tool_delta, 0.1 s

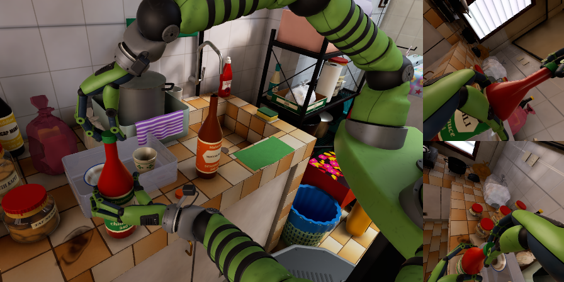R -186 306 465, 1 100 -1, -100 1 -6, 28, tips 13 18 147, 24 61 144, 6 60 144. L -188 461 477, -66 0 75, 75 0 66, 83, tips 15 10 145, 23 -88 144, 6 -89 144. Camera 607, 5 55 84, 100 -9 0

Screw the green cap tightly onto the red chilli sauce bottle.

R502500501499499551485t502518500i498486496m500492497 L500500500500500500484t501484503i499514499m500508499
